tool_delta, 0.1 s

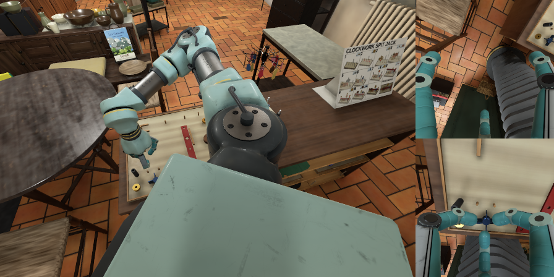R -229 551 320, 0 100 0, 99 0 -12, 27, tips 0 -21 132, 19 11 132, -19 11 132. L -456 279 21, 0 100 0, 33 0 95, 142, tips 0 82 147, 71 -41 147, -71 -41 147. Base. Head -71 53. Camera 653, 0 80 60, 100 0 0

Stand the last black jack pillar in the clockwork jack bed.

R473458506500500500501t500500500i500500500m500500500 L500500500500500500500 B500500500
